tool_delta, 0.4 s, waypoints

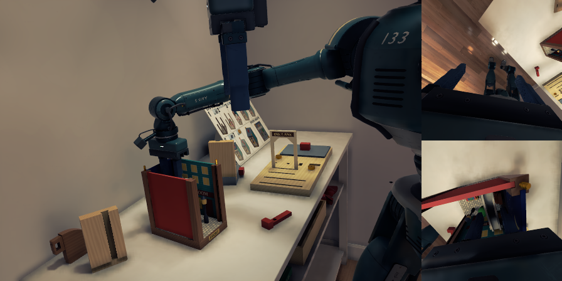R -151 379 937, 0 100 0, -81 0 59, 38. L 24 71 449, 0 100 0, -2 0 100, 110. Base. Camera 540, -3 28 96, 99 11 0

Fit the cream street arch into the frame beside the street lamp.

R483496417501501500500 L500500500 B500500500
